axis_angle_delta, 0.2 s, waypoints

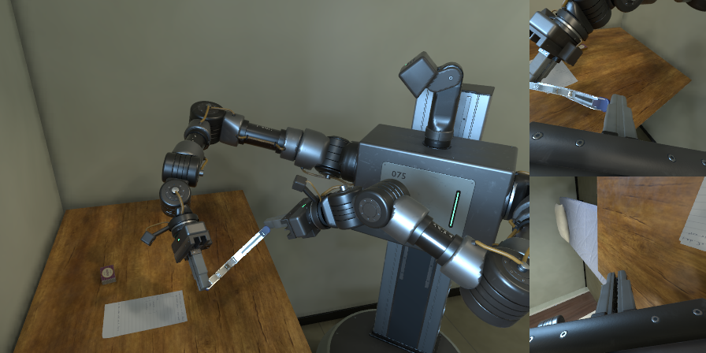R 575 -340 111, 42 69 -60, -15 -60 -79, 3. L 397 -280 184, 0 -88 -47, -100 0 0, 0. Camera 1093 123 698, -77 -46 -44, -52 86 0

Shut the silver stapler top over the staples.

right position: -0.1 0.1 0.0; rotation: 0.25 0.91 0.33 0.1; gripper: 0.0
left position: 3.4 1.2 1.5; rotation: 0.24 -0.07 0.97 0.5; gripper: 0.0
